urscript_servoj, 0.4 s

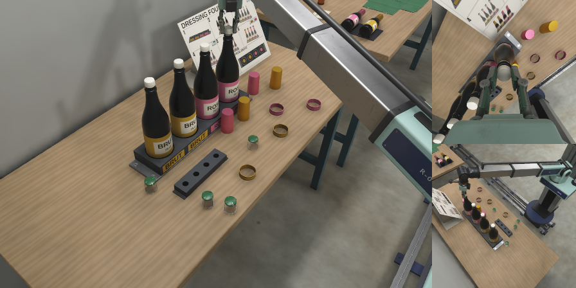R joints 20 103 241 239 -4 -94 26, 941 -335 323, 12 -12 -99, -72 -69 0, 28. Torso joints 589. Camera 263 581 911, 44 -56 -70, -78 -62 0
servoj([0.3426, 1.7952, 0.241, 0.239, -0.0739, -1.6404, 0.4532])
rq_move(181)
set_torso([0.589])

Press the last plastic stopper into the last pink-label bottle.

servoj([0.3414, 1.7697, 0.240, 0.238, -0.0818, -1.6178, 0.4544])
rq_move(207)
